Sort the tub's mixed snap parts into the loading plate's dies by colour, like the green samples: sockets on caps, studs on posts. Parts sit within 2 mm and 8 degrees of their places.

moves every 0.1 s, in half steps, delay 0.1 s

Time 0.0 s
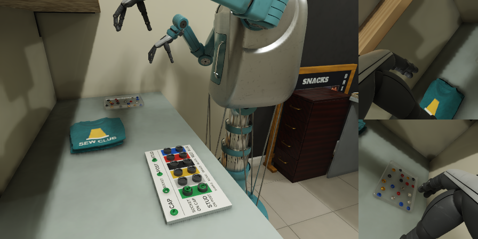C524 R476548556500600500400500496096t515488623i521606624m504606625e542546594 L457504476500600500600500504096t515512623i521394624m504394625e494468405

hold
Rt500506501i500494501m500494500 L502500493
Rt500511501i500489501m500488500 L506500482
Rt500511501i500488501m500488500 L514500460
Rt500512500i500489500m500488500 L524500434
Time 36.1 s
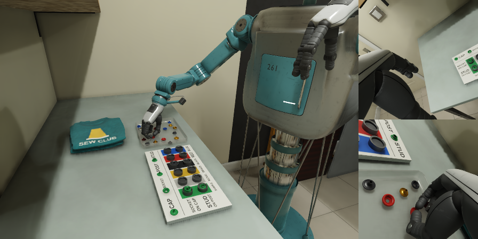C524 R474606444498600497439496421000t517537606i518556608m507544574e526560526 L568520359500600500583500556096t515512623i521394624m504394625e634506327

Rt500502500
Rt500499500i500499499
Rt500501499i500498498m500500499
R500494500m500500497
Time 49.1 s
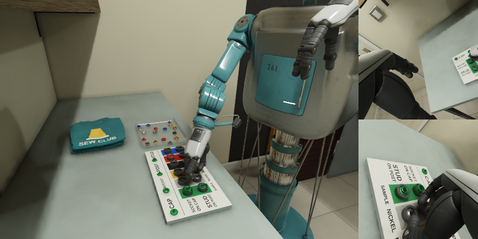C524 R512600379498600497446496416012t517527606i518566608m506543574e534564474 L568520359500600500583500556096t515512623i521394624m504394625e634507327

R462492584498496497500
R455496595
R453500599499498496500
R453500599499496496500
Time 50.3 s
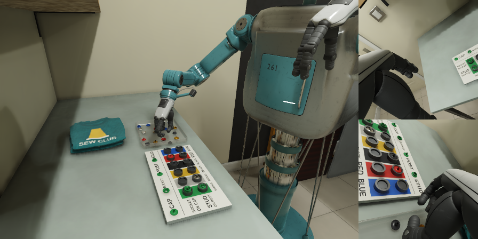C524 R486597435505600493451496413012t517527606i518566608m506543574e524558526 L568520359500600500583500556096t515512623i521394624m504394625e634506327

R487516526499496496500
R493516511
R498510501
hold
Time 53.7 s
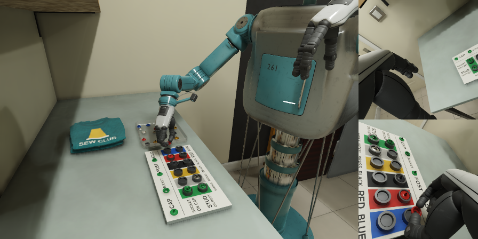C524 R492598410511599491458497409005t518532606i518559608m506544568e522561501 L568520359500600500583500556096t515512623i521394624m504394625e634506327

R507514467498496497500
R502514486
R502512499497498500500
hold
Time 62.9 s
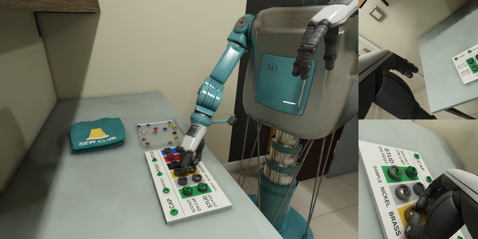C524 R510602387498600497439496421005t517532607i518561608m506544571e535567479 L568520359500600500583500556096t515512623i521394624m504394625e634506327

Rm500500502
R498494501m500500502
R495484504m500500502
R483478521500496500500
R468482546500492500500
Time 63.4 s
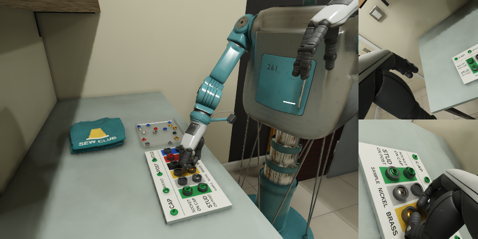C524 R508599389498600497440496420004t517533607i518561608m506543574e533566481 L568520359500600500583500556096t515512623i521394624m504394625e634506327

R451488570500488500500
R441494583500486500500
R436498587500484500500
R436498590500484500500
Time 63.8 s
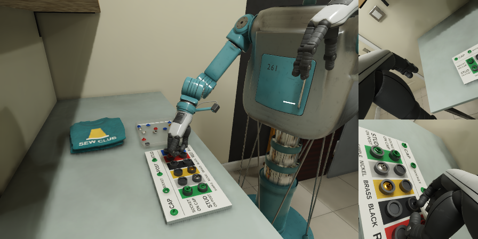C524 R497598405498600497448496415004t517533607i518561608m506543574e527565497 L568520359500600500583500556096t515512623i521394624m504394625e634506327

R436498590500482500500
R436498590500482500500
R435498588500482500500
R435498588500484500500
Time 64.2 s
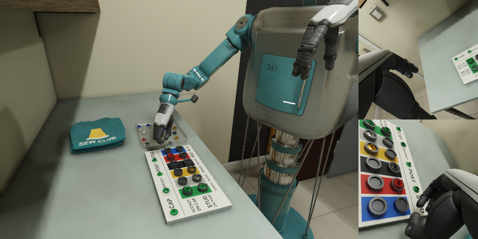C524 R483597424498600497459496409004t517533607i518561608m506543574e521559513 L568520359500600500583500556096t515512623i521394624m504394625e634506327

R436498590500484500500
R436500590502482499500
R438500586502482499500
R443498579500484500500
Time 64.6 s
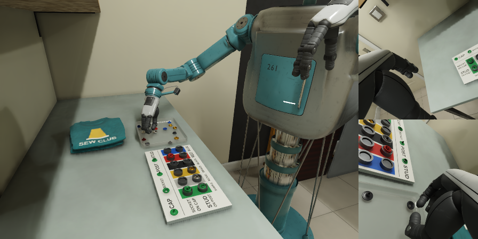C524 R470597443499600497471497404004t517533607i518561608m506543574e518552525 L568520359500600500583500556096t515512623i521394624m504394625e634506327

R453502566500484500500
R464508552500484500500
R477514532500484500500
R488518514500486500500
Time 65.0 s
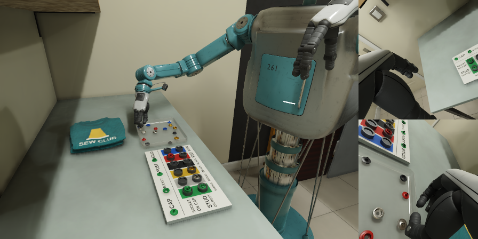C524 R462599454499600496482496402004t517533607i518561608m506543574e517549527 L568520359500600500583500556096t515512623i521394624m504394625e634506327

R497514505500490500500
hold
R500500500
hold
hold
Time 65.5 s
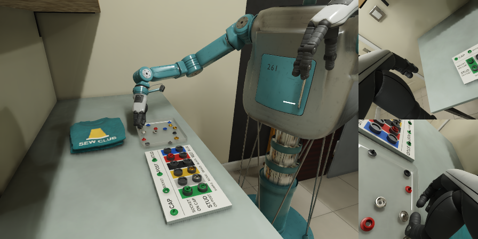C524 R462600454500600496486496401004t517533607i518561608m506543574e516549526 L568520359500600500583500556096t515512623i521394624m504394625e634506327

R504514499
R510528500
R508532501
R504526502
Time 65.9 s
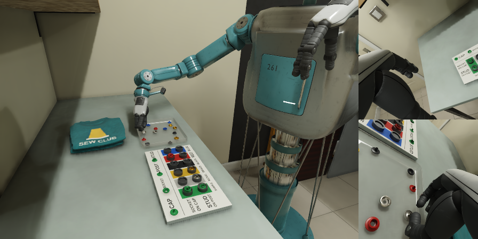C524 R463605454499600496487496401004t517533607i518561608m506543574e518551526 L568520359500600500583500556096t515512623i521394624m504394625e634506327

R502514499
R502506499
hold
hold
Rt500502500i500497500
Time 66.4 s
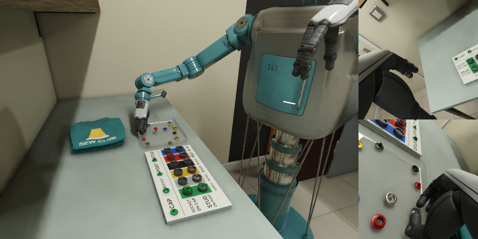C524 R463607454499600496486496401004t517533607i518561608m506543574e518552525 L568520359500600500583500556096t515512623i521394624m504394625e634506327

Rt500505500i500495500
Ri501495500
Ri501495500
Ri501495500
Rt500501500i500495500
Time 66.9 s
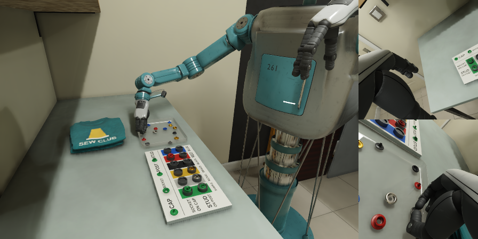C524 R463607454499600496486496401000t518538607i519555608m506543574e518552525 L568520359500600500583500556096t515512623i521394624m504394625e634506327

Rt500502500i500499500
Rt500500498i500498498
R500498500m500500497
R500488500t501502498i501496498
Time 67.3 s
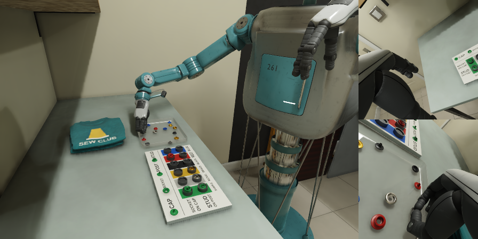C524 R463607454499600496486496401000t517537606i519553608m506543574e518551525 L568520359500600500583500556096t515512623i521394624m504394625e634506327

R502474496m500500497
R510462477m500500497
R522456454500502500500
R535468428
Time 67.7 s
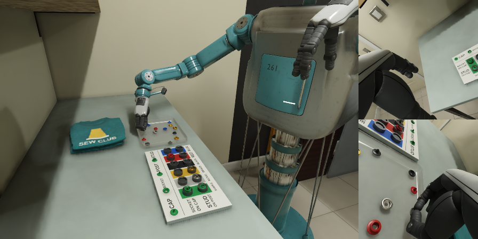C524 R464601451499600496486496401000t518537606i519552608m506544569e517550525 L568520359500600500583500556096t515512623i521394624m504394625e634506327

R544486411502502499500
R547496401
R548498400500502500500
R549498402
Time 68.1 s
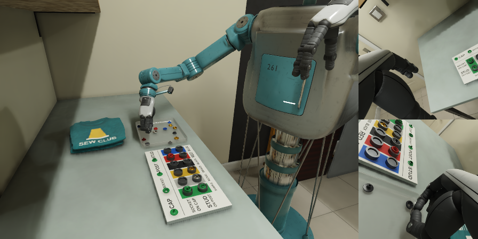C524 R473597433500600497485497401000t518537606i519552608m507544569e516553514 L568520359500600500583500556096t515512623i521394624m504394625e634506327

R549498402498504501500e500510436
R548498403
R547498401500502500500
R549500402500502500500
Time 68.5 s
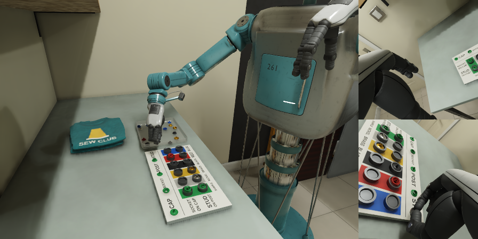C524 R484597412499600497483497402000t518537606i519552608m507544569e517555500 L568520359500600500583500556096t515512623i521394624m504394625e634506327

R549498402500504500500
R548498403
R546496404500502500500
R543496409498502501500
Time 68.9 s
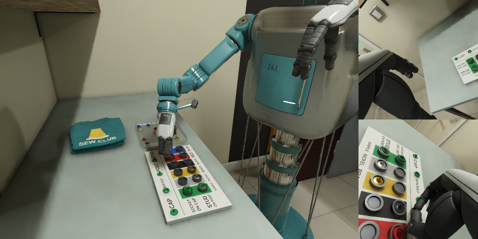C524 R494597391500600497481497402000t518537606i519552608m507544569e520555482 L568520359500600500583500556096t515512623i521394624m504394625e634506327

R540500419498502501500
R531506437500502500500t500502500m500500499
R522512454500502500500
R513516474
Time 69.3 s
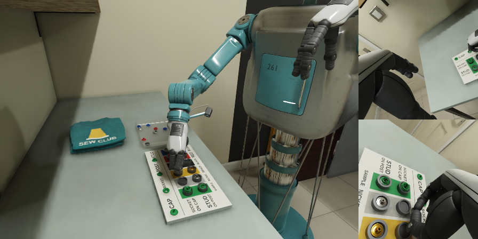C524 R501597376499600497479497402000t518536607i519552608m507544568e525553469 L568520359500600500583500556096t515512623i521394624m504394625e634506327

R505516491498504501500
R502510499
R500504500500500500500
hold
